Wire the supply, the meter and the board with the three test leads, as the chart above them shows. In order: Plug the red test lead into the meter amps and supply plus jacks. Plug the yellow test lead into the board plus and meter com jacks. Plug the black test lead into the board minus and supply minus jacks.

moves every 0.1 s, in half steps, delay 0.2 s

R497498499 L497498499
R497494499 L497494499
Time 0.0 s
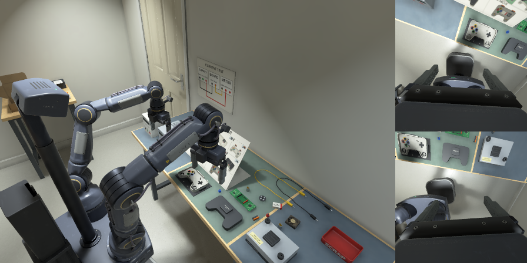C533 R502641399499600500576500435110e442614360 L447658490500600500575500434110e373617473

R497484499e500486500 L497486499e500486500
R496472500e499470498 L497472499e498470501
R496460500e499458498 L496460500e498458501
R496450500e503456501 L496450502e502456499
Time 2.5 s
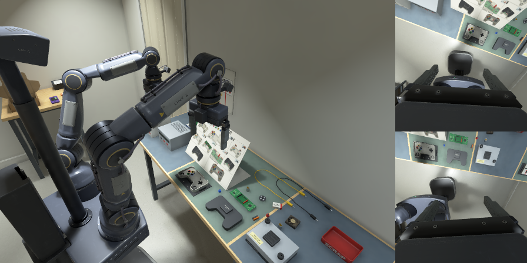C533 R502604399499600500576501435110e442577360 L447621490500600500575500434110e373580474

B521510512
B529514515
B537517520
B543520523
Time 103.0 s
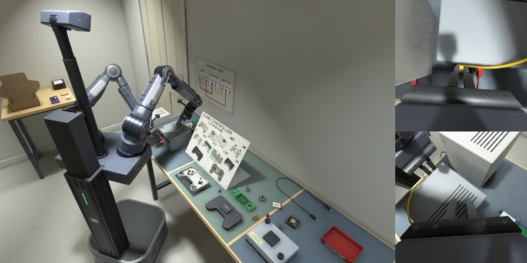C533 R455713600440580505517507598022e447608567 L424732583533592522557499418011e366613590

hold
R497516497 L497498499
R497510497 L494494496
R497496497 L488486492
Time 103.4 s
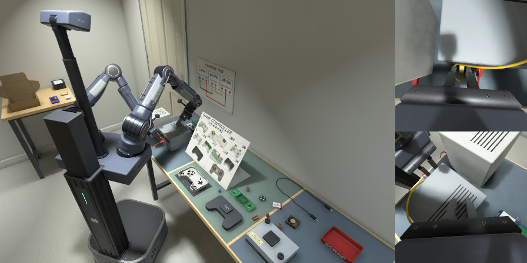C533 R455713600440580505517507598022e447608567 L423731583533592523557500418023e366612590

R495480498 L480476489
R495456498 L461466486
R495438498 L445458484
R493432499e480466480 L435448487
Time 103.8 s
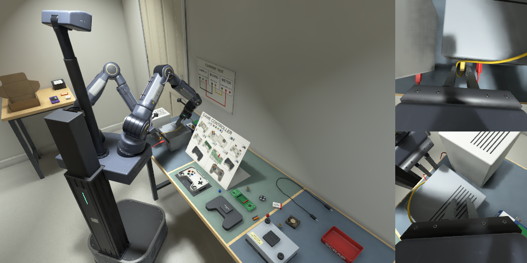C533 R455707600441580504517508598023e445605565 L417726581533592523557500418023e362608590

R494432501e480468480 L435436491
R492432501e483468477 L443422494
R492434501e485470476 L455410496
R490436502e485474476 L463402494
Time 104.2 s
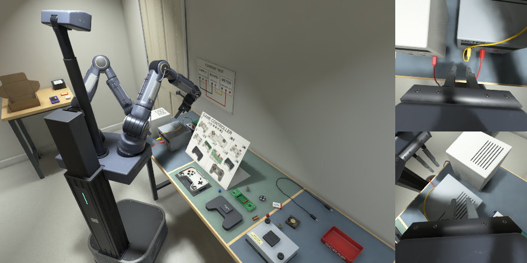C533 R454692600441581504517508598023e441597559 L405711579534591523557500418023e348595586

R490438502e486476478 L467402495
R489440505e487480480 L471406497
R491450504 L473420499
R494466501 L480444498
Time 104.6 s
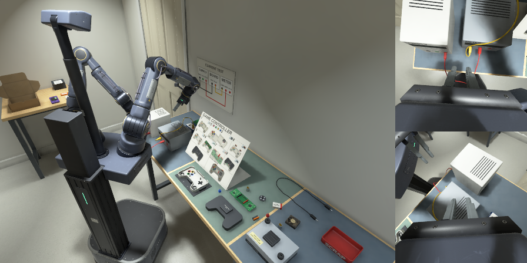C533 R453681601441581504517508598023e438591554 L399693579534591523557500418023e327582578

R497480499 L489468496
R497492499 L497486497
hold
hold
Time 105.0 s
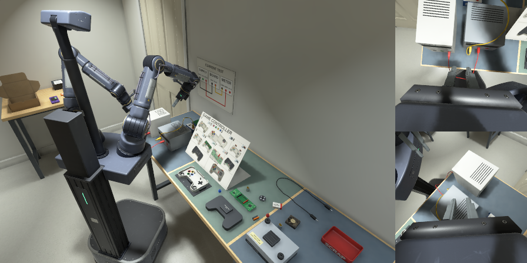C533 R452676601441581504517508598023e437590552 L396684579533592523557500418023e318580575

hold
L497500499
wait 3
B499498499
B497493496
B493485492
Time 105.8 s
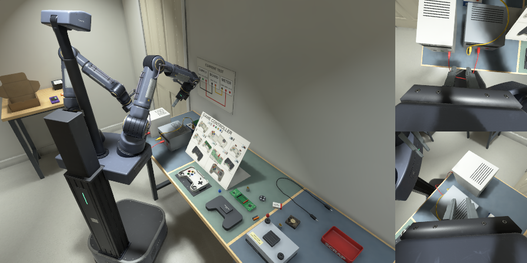C533 R452676601441581504517508598023e437590552 L397685578533592523557499418023e318580575

R502500495 B490477487
B486469482
B483462477
B480456474
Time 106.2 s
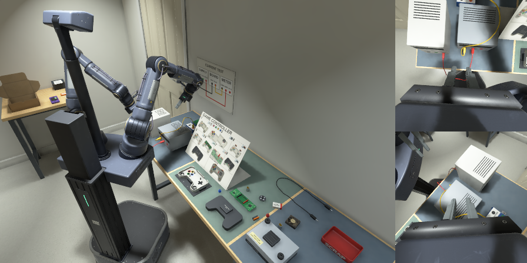C533 R462676591441581506521508597023e446589542 L406685571534591521554499416023e328580570

B477450471
L501500497 B475446469
B473441466
B472440464
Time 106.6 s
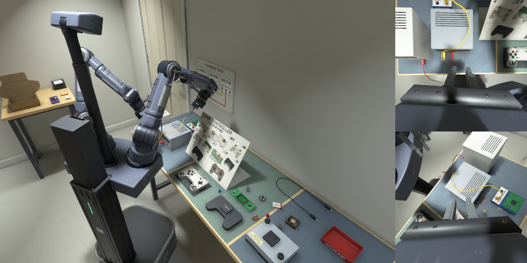C533 R489676562442580512530508595023e465589518 L431685547536592518546500411023e350580556

B470436462
B470436462
B469435462
B469435462
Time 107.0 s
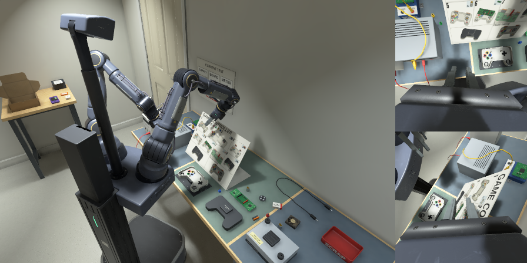C533 R512676531443580517539508592023e487589486 L453685522538592514537500407023e376580536

B471438464
B472441465
B474444467
B476448470
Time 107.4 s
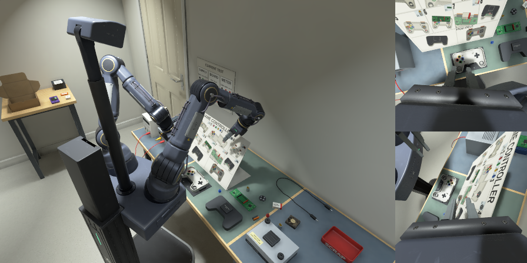C533 R535676494445580524549508587023e504590452 L475685491539592510526500404023e400580514

B479454473
B483462477
B486468481
B489474485
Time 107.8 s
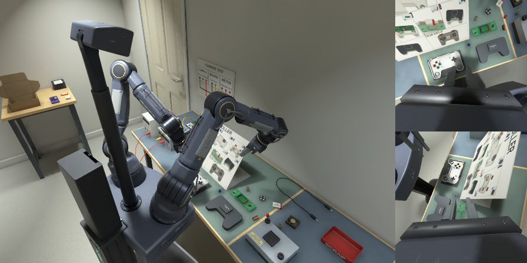C533 R550676462448580528557508582023e515590425 L490685464540592507518500402023e416580495

B492483490
B496491495
hold
hold
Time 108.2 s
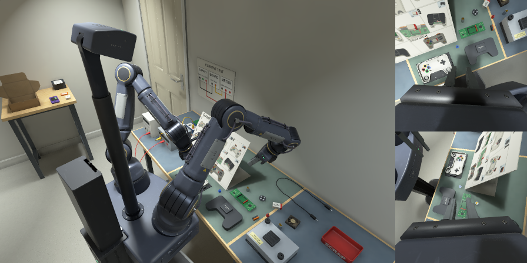C533 R554676452448580530559508581023e519590414 L494685456540592506515500401023e422580487

hold
hold
hold
hold
